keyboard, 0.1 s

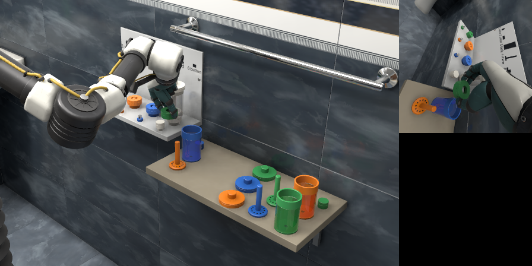R -74 612 1309, 31 93 18, -51 1 86, 39, tips 14 19 124, 24 72 125, 6 73 125, -10 43 56, -22 42 51. Base. Camera 760, 1 46 89, 100 -2 0

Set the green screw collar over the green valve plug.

> a14 f5 w14 q2 x15 thumb 0 -1 0
